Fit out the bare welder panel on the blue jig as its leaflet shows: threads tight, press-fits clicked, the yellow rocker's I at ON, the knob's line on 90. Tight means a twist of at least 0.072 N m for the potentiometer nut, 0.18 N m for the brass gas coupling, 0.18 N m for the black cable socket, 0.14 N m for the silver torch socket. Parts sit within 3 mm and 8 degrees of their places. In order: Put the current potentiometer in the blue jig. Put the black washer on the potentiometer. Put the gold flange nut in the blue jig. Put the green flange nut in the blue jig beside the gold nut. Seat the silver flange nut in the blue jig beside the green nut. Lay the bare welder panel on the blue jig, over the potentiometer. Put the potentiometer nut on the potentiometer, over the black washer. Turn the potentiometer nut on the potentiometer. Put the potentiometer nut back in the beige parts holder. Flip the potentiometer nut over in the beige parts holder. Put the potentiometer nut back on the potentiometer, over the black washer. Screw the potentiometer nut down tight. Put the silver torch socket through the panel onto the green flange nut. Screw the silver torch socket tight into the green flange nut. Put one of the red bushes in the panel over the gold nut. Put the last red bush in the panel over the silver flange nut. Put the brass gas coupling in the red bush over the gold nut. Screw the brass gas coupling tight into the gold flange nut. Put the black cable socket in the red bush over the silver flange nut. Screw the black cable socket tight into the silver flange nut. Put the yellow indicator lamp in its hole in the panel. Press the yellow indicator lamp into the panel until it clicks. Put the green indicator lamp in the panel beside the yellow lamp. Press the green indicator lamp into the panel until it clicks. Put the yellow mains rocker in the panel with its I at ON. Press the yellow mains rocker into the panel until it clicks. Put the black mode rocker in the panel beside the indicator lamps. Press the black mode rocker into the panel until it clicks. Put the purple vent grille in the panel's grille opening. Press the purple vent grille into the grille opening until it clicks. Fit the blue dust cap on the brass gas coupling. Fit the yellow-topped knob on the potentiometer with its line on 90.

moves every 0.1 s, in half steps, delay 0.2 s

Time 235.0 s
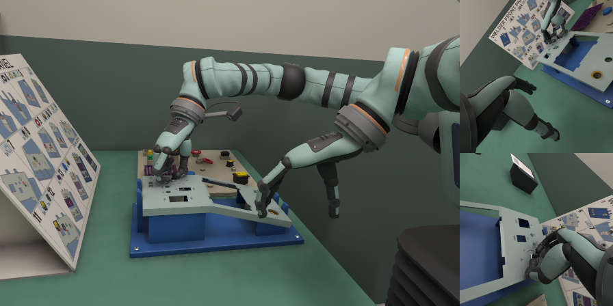C517 R479561391500600499445500416007t514527591i514555592m506537562e540518466 L527551352496600500600504506081t513510603i517412605m503412605e567494281

Rt501502499m500500497
Rt500503500
Ri500499500
Rm500500499
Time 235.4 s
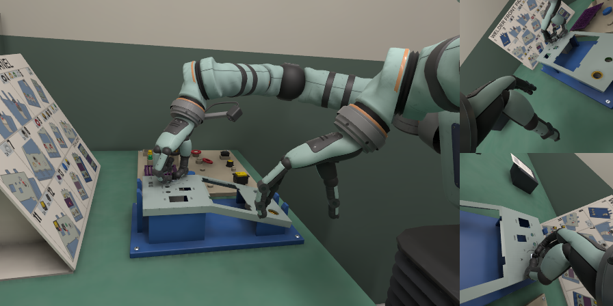C517 R479561391500600499445500416005t515527589i515551590m506537560e540518466 L527551352496600500600504506081t513510603i517412605m503412605e567494281

Rt500503499i500498500
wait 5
R502498500500510500500
R502498500500528500500
R502498500500542500500
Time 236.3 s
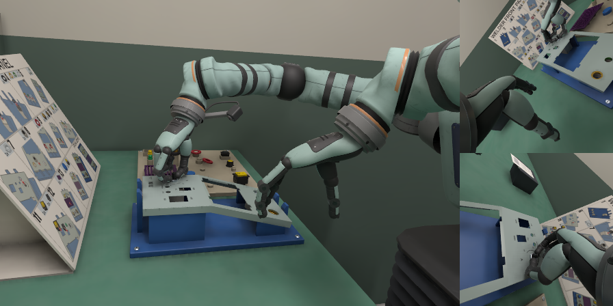C517 R479561391500600499445500416004t515527590i515550591m506537558e540518466 L527551352496600500600504506081t513510603i517412605m503412605e567494281

R502496500500546500500
R502496500500546500500e500472490
R502498500500546500500t501504499i501497499
R504498499502546500500t501505499m500500499
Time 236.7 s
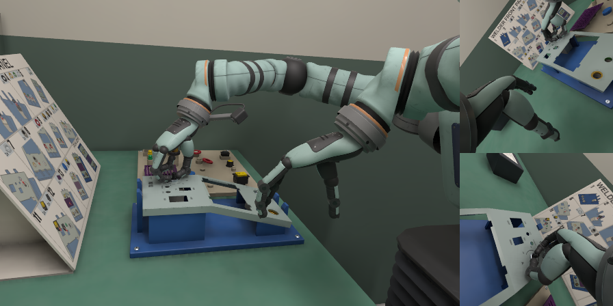C517 R479561392500600499425500434004t514527590i515550591m506537558e541514466 L527551352496600500600504506081t513510603i517412605m503412605e567494281

R504498499502544500500i501496498
R502498500500534502500t501506498i500495498m500500498
R502498500500516502500
R502498500500504500500t501507497i501494497m500500498
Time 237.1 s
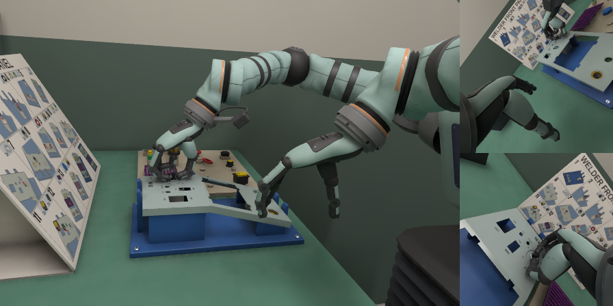C517 R479561392500600500408500460003t514528590i516550591m506537558e541508463 L527551352496600500600504506081t513510603i517412605m503412605e567494281

Rt501508497i501493496
hold
Rt501504498i501496498
Rt500500499i500500501m500500501
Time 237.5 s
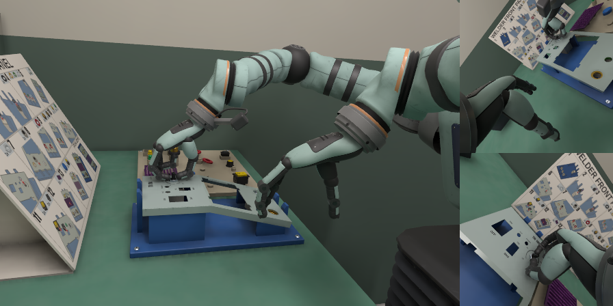C517 R479561392500600499404500471003t515528590i515550591m506537556e541508463 L527551352496600500600504506081t513510603i517412605m503412605e567494281

Rt500499500i500501500
Rt500498500i500502500
Rt500497501i500503500
Rt500497500
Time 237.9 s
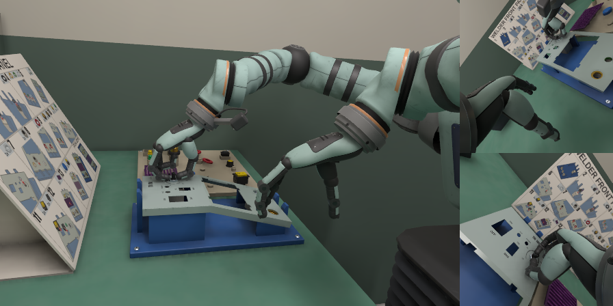C517 R479561392500600499404500471004t515527590i515551591m506537556e541508463 L527551352496600500600504506081t513510603i517412605m503412605e567494281

Rt500498500
Ri499502500m500500503
Rm500500504
Rm500500505
Rt500500501
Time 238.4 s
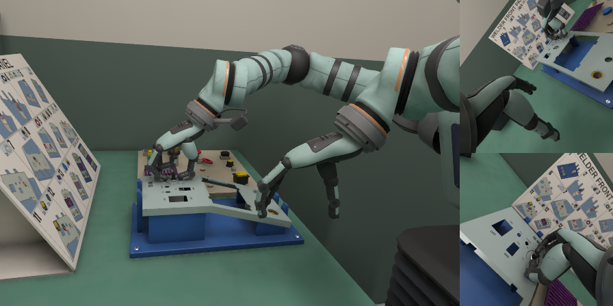C517 R479561392500600499404500471008t514524590i515553591m506537557e541508463 L527551352496600500600504506081t513510603i517412605m503412605e567494281

hold
hold
R504498499500462500500
R504498497502422500500
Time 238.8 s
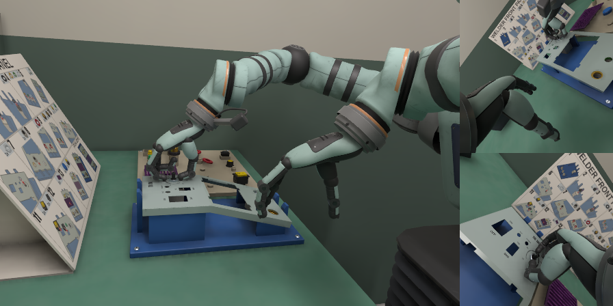C517 R479561392500600499404500471009t514524591i515555591m506537562e541508463 L527551352496600500600504506081t513510603i517412605m503412605e567494281

R500498500500408500500
R500498500500408500500
R502498500500408500500
R504496497498414500500
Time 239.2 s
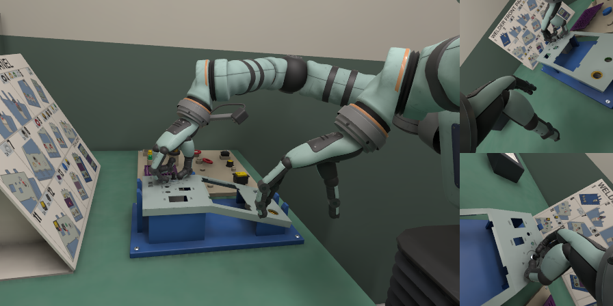C517 R479561391500600500434501425009t514524591i515555591m506537562e541514466 L527551352496600500600504506081t513510603i517412605m503412605e567494281

R504496497496446501500
R502498500498480500500
hold
hold
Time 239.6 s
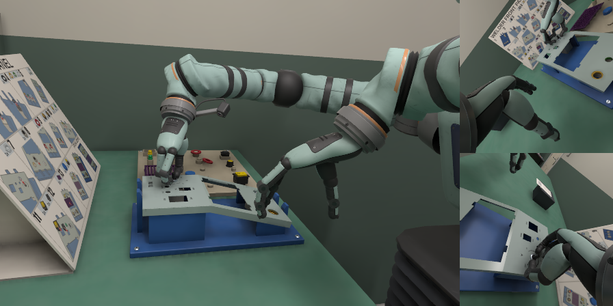C517 R479561391500600499477499403009t514524591i515555591m506537562e538522462 L527551352496600500600504506081t513510603i517412605m503412605e567494281

hold
hold
Rt500505500i500495500
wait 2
Rt500497499i500495500
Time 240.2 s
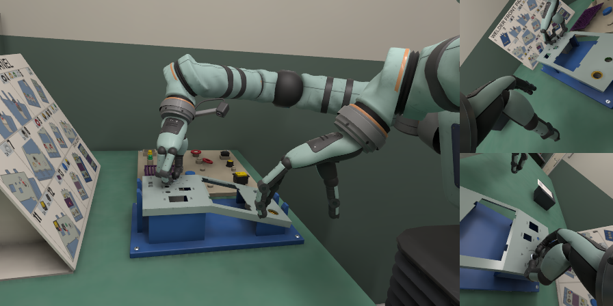C517 R479561391500600499479499402008t514525591i515554591m506537562e538522461 L527551352496600500600504506081t513510603i517412605m503412605e567494281

Rt500499499i500499499
Rt501502498i501497498m500500499
Rm500500498
R504496499t500504499i500497499m500500497
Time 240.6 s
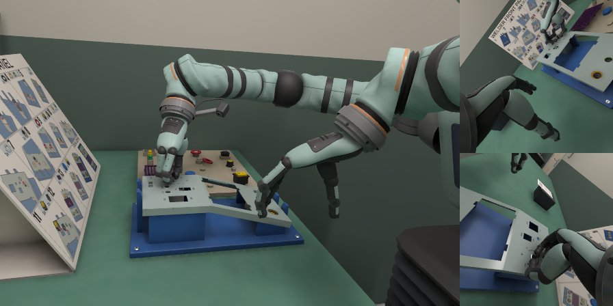C517 R479561391500600499479499402005t514525590i515549592m506537562e538522461 L527551352496600500600504506081t513510603i517412605m503412605e567494281

Ri500497499
Ri500496499
Rt501505498i501495498m500500498
Ri501494498
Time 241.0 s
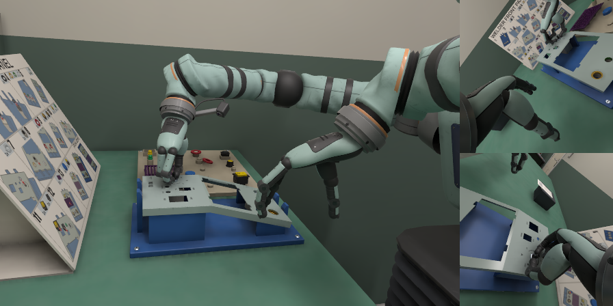C517 R479561391500600499479499402004t515527590i515550591m506537559e538522461 L527551352496600500600504506081t513510603i517412605m503412605e567494281

R502498500500510500500t501506497i501494497m500500498
R502498502500530500500
R502498502500542500500t501508497i502493496m500500498
R502498500500544500500
